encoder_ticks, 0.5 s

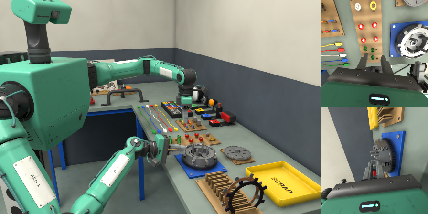R joints 36 13 -70 110 -23 -54 146, 567 136 89, 84 51 -19, -12 -16 -98, 12. L joints 91 63 -91 110 91 -90 63, 542 341 145, 0 0 -100, 27 -96 0, 40. Torso joints 640. Base. Camera 714 -750 585, -25 91 -33, 97 26 0
2462,2197,1248,3294,1791,1429,3710,12,3085,2761,1018,3295,3079,1021,2762,40,640,0,0,2048

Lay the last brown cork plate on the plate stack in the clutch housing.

2629,2384,1169,3363,1941,1469,3495,12,3085,2761,1018,3296,3079,1021,2762,40,640,0,0,2048
